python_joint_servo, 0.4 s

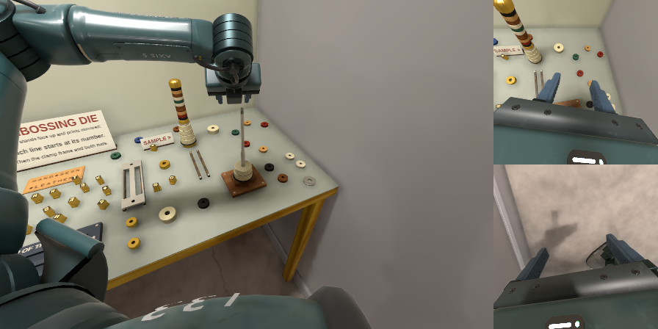R joints 3 21 -128 22 9 1 -119, -32 -373 320, -19 -5 -98, -81 58 13, 110. L joints 119 44 -109 108 -115 84 91, 556 242 1057, 63 31 -71, 44 -90 0, 57. Torso joints 339. Base. Head 21 42. Camera 107 30 1273, 69 27 -67, 36 -93 0
right.servo_j([0.044, 0.372, -2.228, 0.377, 0.163, 0.022, -2.082])
right.gripper.move(0.110)
left.servo_j([2.073, 0.762, -1.900, 1.891, -2.001, 1.474, 1.589])
left.gripper.move(0.057)
torso.move(0.339)
base.move(0.000, 0.000, 0.000)
head.move(0.373, 0.733)

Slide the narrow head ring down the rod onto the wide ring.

right.servo_j([0.045, 0.371, -2.230, 0.377, 0.164, 0.022, -2.081])
left.servo_j([2.009, 0.751, -1.947, 1.605, -2.036, 1.367, 1.474])
head.move(0.372, 0.731)
